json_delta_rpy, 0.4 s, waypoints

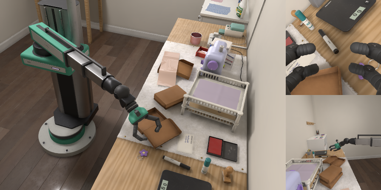R 491 838 107, 39 76 -52, 69 -62 -37, 48, tips 18 -32 131, 18 32 131, -18 32 131, -18 -31 130. Camera 1249 977 1007, -74 -19 -65, -30 95 5

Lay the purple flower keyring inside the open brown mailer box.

{"arm": {"position": {"x": 6.6, "y": -23.9, "z": -30.4}, "rotation": {"roll": -5.6, "pitch": 9.0, "yaw": -23.6}, "grip": 0.37, "thumb": {"thumb_x": 0.0, "thumb_y": 0.9, "thumb_z": -0.3}, "index": {"index_x": 0.0, "index_y": -0.8, "index_z": -0.6}, "middle": {"middle_x": 0.0, "middle_y": -0.8, "middle_z": -0.6}, "ring": {"ring_x": 0.0, "ring_y": 0.3, "ring_z": -0.1}}}
